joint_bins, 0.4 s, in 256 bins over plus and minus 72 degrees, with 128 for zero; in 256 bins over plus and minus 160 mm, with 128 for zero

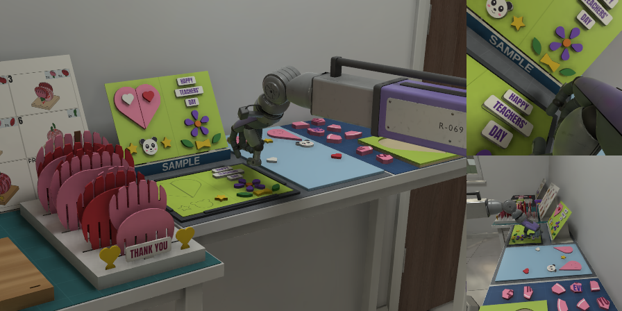R joints 5 89 126 -11 -53 18, 764 -75 21, 0 0 -100, 94 -34 0, 16, tips 18 23 104, 17 72 105, 7 36 85, -8 31 78, -18 32 70. Torso joints 546. Base. Camera -221 1232 601, 58 -75 -33, -78 -62 2

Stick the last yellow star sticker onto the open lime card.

141 128 169 135 129 115 44 128 128 128 128 128 128 128 128 129 128 128 128 128 128 128 128 128 128 128
